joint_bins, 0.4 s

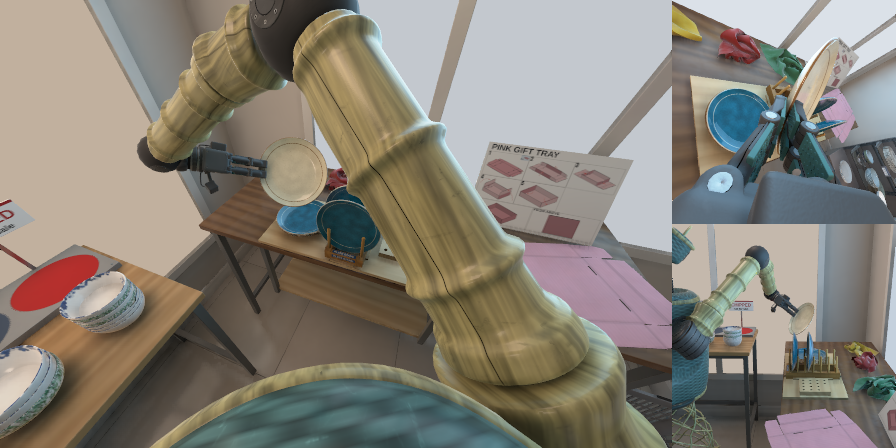R joints 131 -17 43 78 -72 -108 111, 757 92 277, 23 -89 -40, -81 -40 43, 6. Torso joints 555. Base. Head -11 43. Camera 132 -15 609, 72 -14 -68, -19 -98 0

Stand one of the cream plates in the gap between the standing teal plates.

149 140 118 136 150 122 213 1 129 128 128 128 128 128
